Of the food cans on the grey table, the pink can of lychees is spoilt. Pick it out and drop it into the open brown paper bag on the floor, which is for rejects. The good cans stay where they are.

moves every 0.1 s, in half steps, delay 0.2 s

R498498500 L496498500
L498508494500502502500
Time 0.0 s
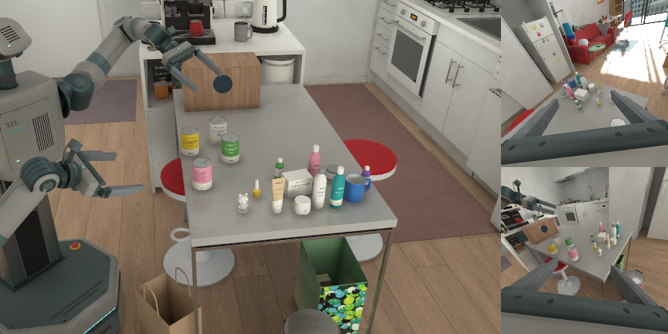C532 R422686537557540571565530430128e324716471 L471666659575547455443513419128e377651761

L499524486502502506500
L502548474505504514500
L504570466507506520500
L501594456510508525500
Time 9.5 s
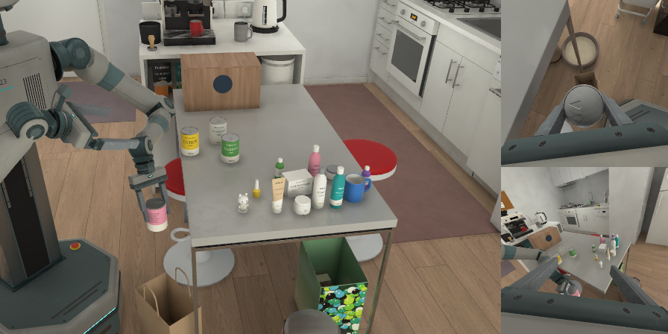C532 R422651537557540571565530430128e324681471 L426782601520594472419500441073e414718705

L495628492500506500500
L497630490
L499628490498504500500
L501630492498504498500e471538460
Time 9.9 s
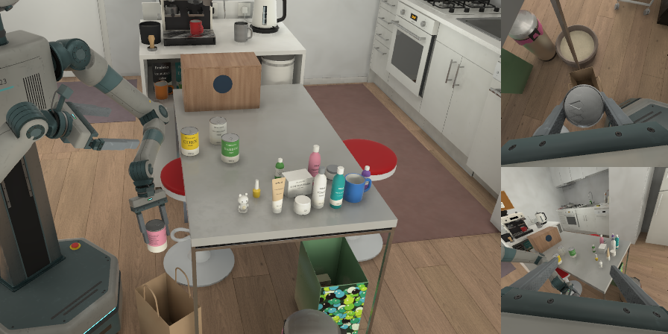C532 R422651537557540571565530430128e324681471 L424805599520594471417500444073e407726701

L500630496500504498500e473536454
L502628496e472536448
L502626498e470538442
L504620500500500500500e472536440
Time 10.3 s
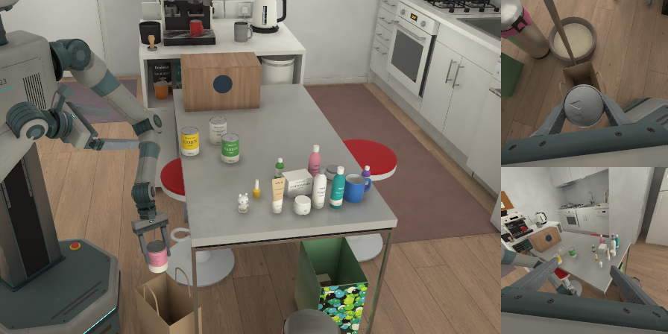C532 R422651537557540571565530430128e324681471 L424829597519594470416500446073e402733693

L504608502e474532440
L504590502e478526443
L502570502e484520451
L502552502
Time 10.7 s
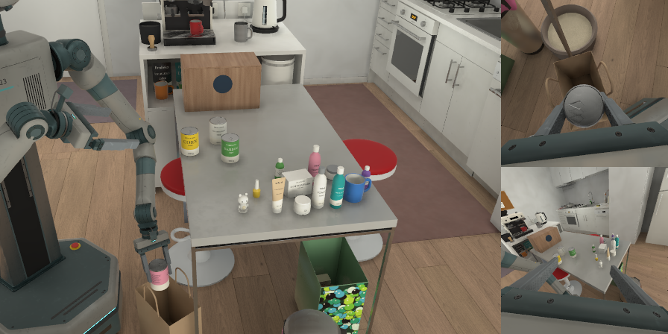C532 R422651537557540571565530430128e324681471 L424851597519594470415500447073e396738683

L502528504
L500510502
hold
hold
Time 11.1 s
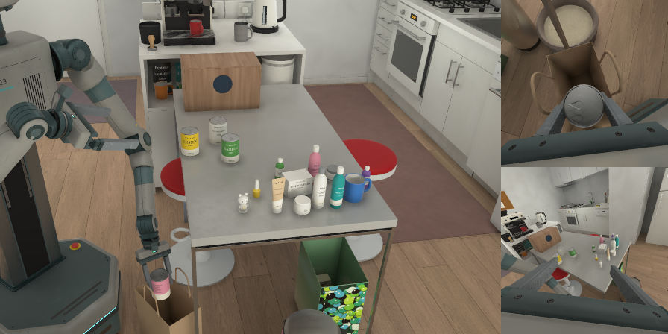C532 R422651537557540571565530430128e324681471 L425860597519594470416500446073e395740678

hold
hold
hold
L502496500
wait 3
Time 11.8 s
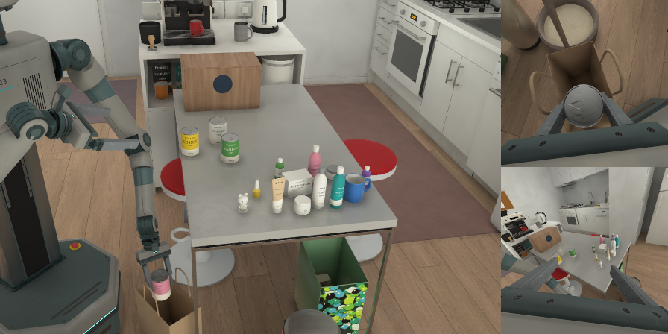C532 R422651537557540571565530430128e324681471 L425860597519594470416500446073e395740678

L500498500500500500515
hold
hold
hold
L498496502
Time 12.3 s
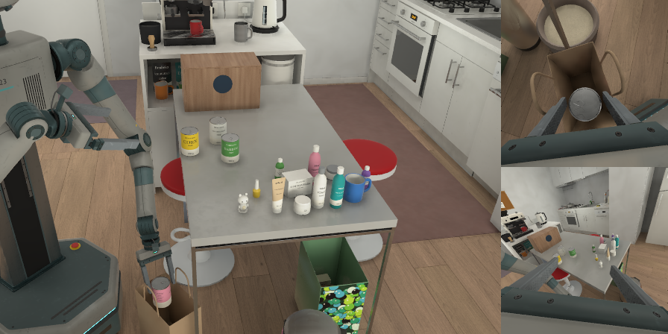C532 R422651537557540571565530430128e324681471 L425860597519594470416500446088e395740678

L496478502
L494454504
L492426507
L489404511
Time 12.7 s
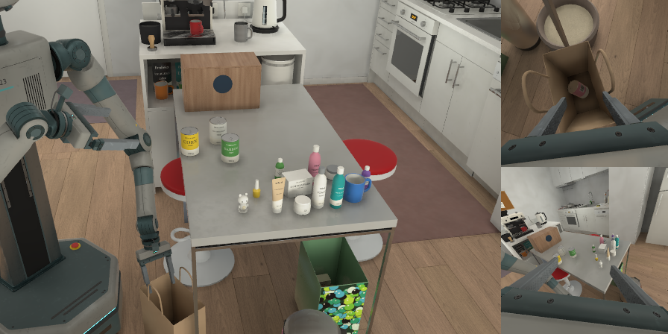C532 R422651537557540571565530430128e324681471 L425859597519594471416500446088e395740680

L485386511
L485374513
L485378513
L485388513e526466550
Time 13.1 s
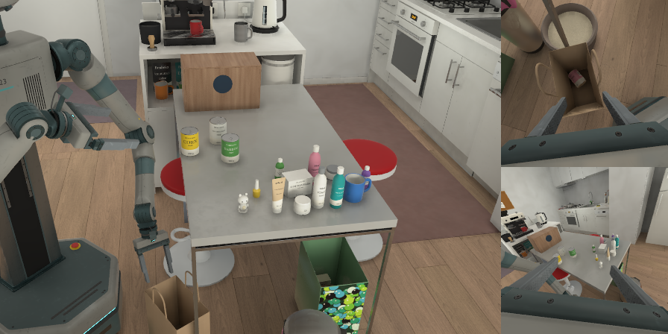C532 R422651537557540571565530431128e324681471 L423842598519594471416500446088e398735692

L487408509e523472536
L488428507e518478525
L492456505e511486513
hold
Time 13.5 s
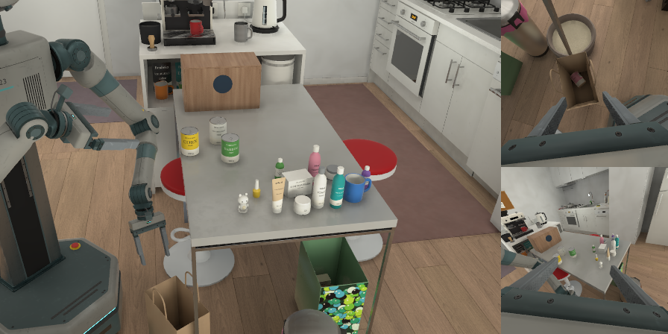C532 R422651537557540571565530430128e324681471 L420823601519594470416500446088e402730700

hold
hold
L500498500
hold
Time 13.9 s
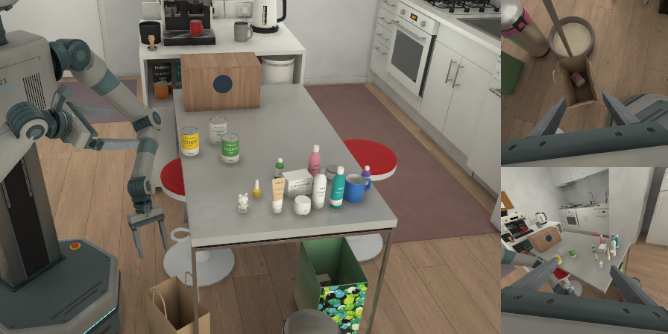C532 R422651537557540571565530430128e324681471 L420819601519594471416500446088e402729701

hold
hold
hold
hold
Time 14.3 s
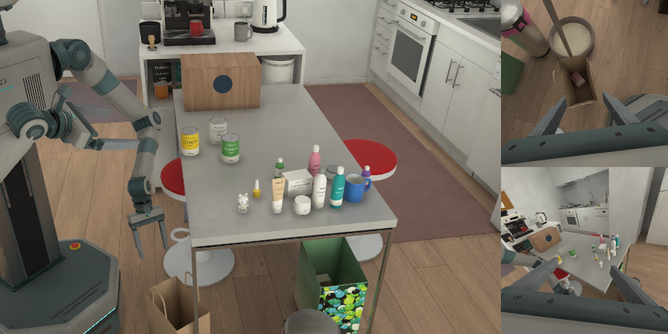C532 R422651537557540571565530430128e324681471 L420819601519594471416500446088e402729701

hold
hold
hold
hold
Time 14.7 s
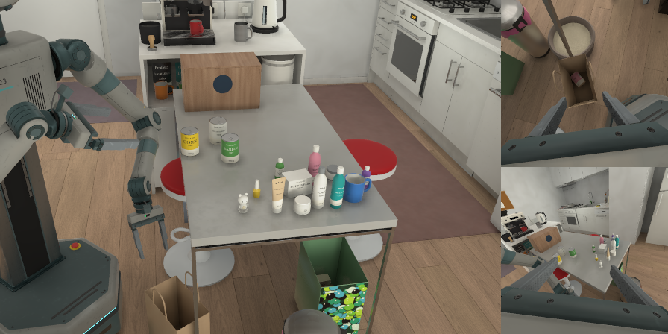C532 R422651537557540571565530430128e324681471 L420819601519594471416500446088e402729701

done
